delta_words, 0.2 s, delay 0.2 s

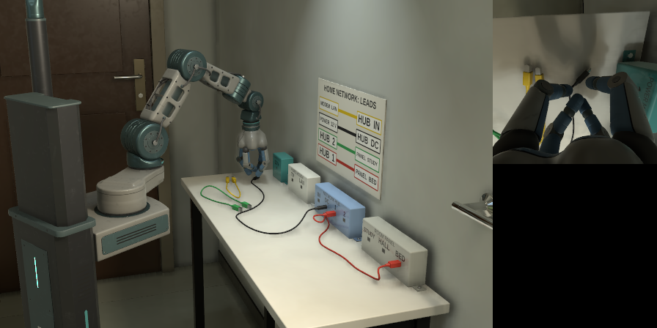R 24 624 2079, 5 100 7, 86 0 -51, 17, tips 0 -18 157, 39 0 157, 0 17 158, 7 0 143. Base. Camera 666, 0 28 96, 100 0 0

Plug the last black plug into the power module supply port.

R left 1 up 1 near 3 tipnear 3 tipleft 1 open 1t500500500i499500500m500500500r500500501 B500500500
